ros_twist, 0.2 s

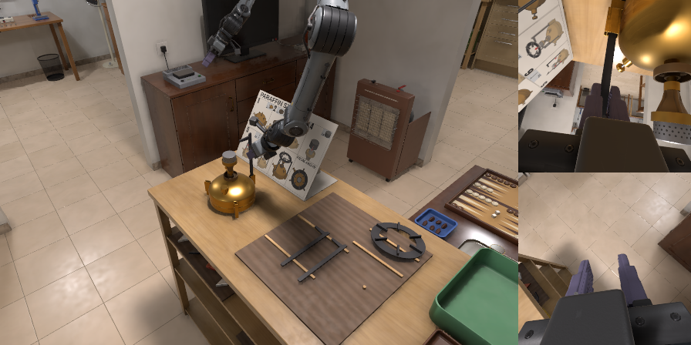R 412 -302 313, 64 -6 -76, -9 -100 0, 36. L 286 290 165, 38 -60 -70, 84 54 0, 11. Base. Camera 416 1341 854, -12 -80 -59, -99 16 -2

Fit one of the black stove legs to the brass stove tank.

right_twist: {linear: {x: 0.000, y: 0.000, z: 0.000}, angular: {x: 0.00, y: 0.00, z: 0.00}}
right_gripper: {position: 0.036}
left_twist: {linear: {x: 0.000, y: -0.001, z: -0.019}, angular: {x: 0.00, y: 0.00, z: 0.00}}
left_gripper: {position: 0.000}
cmd_vel: {linear: {x: 0.000, y: 0.000}, angular: {z: 0.00}}
